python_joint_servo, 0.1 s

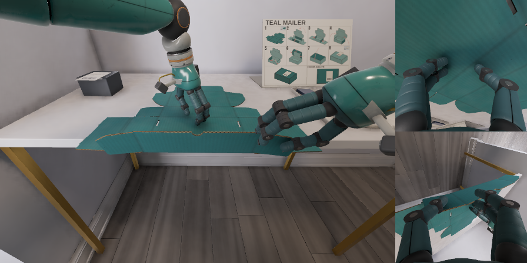R joints 52 74 -57 126 72 -41 -32, 412 -140 75, 29 56 -77, -17 83 54, 50, tips 0 -34 146, 12 33 146, -12 33 147. L joints 85 19 -67 45 79 -72 -101, 608 12 21, 9 -17 -98, 79 62 -3, 50, tips 0 34 146, 12 -32 147, -12 -33 147. Torso joints 472. Base. Head 0 34. Camera 194 0 241, 83 0 -56, 0 -100 0
right.servo_j([0.904, 1.298, -0.996, 2.195, 1.251, -0.722, -0.550])
right.gripper.move(0.050)
right.move_thumb(0.000, -0.034, 0.146)
right.move_index(0.012, 0.033, 0.146)
right.move_middle(-0.012, 0.033, 0.147)
left.servo_j([1.479, 0.329, -1.171, 0.782, 1.387, -1.262, -1.758])
left.gripper.move(0.050)
left.move_thumb(0.000, 0.034, 0.146)
left.move_index(0.012, -0.032, 0.147)
left.move_middle(-0.012, -0.033, 0.147)
torso.move(0.472)
base.move(0.000, 0.000, 0.000)
head.move(-0.001, 0.599)

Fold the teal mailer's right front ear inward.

right.servo_j([0.968, 1.268, -0.984, 1.983, 1.681, -0.739, -0.886])
right.move_index(0.012, 0.033, 0.147)
left.servo_j([1.462, 0.315, -1.176, 0.759, 1.386, -1.243, -1.781])
left.gripper.move(0.051)
left.move_thumb(0.000, 0.033, 0.146)
left.move_index(0.012, -0.037, 0.149)
torso.move(0.470)
head.move(0.000, 0.599)
